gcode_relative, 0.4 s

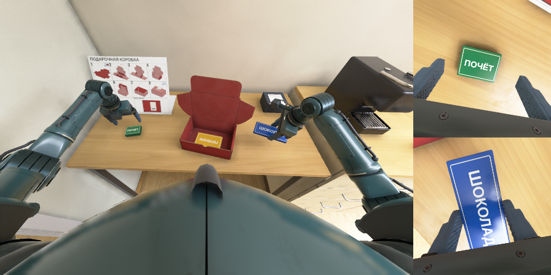R 490 -285 921, 32 16 -93, 89 -39 24, 58. L 586 389 888, 22 4 -97, 19 -98 0, 102. Base. Head 0 52. Camera 104 0 1372, 62 0 -79, 0 -100 0

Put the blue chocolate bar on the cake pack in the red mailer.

T1 G91 G1 X-16.9 Y103.0 Z20.4 A-1.7 B-2.2 C3.1 S54.0
